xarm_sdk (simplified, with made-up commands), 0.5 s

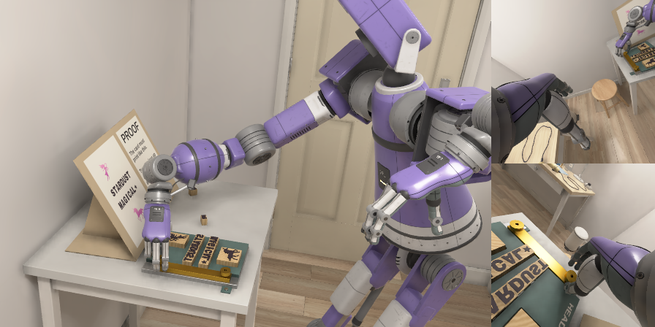R 575 -86 41, -1 0 -100, 25 97 0, 36, tips 14 21 124, 24 72 125, 6 72 125, -10 40 66. L 269 359 363, 0 0 -100, -98 17 0, 96, tips 15 12 123, 21 -106 124, 4 -106 125, -13 -107 122. Base. Camera 746 893 747, -32 -86 -40, -94 32 8
right.set_servo_cartesian([575.1, -86.2, 40.9, 179.9, -0.4, 165.5])
right.set_gripper_position(317)
right.move_thumb(14.3, 21.3, 123.9)
right.move_index(24.2, 72.0, 125.3)
right.move_middle(6.0, 72.2, 125.3)
right.move_ring(-10.0, 40.2, 65.9)
left.set_servo_cartesian([269.0, 359.1, 362.9, -179.9, 0.2, -100.0])
left.set_gripper_position(850)
left.move_thumb(15.1, 12.0, 123.1)
left.move_index(21.1, -105.7, 124.2)
left.move_middle(4.0, -106.2, 125.3)
left.move_ring(-12.5, -106.9, 121.5)
base.move(0.0, 0.0, 0.0)

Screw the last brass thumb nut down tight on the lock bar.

right.set_servo_cartesian([569.7, -59.8, 41.1, 179.9, -0.3, 165.6])
right.set_gripper_position(304)
right.move_thumb(16.0, 23.5, 124.5)
right.move_index(24.2, 72.1, 125.2)
right.move_middle(6.0, 72.3, 125.3)
right.move_ring(-10.0, 40.3, 65.8)
left.set_servo_cartesian([268.8, 358.9, 362.9, -179.9, 0.2, -100.0])
left.move_index(21.1, -105.6, 124.2)
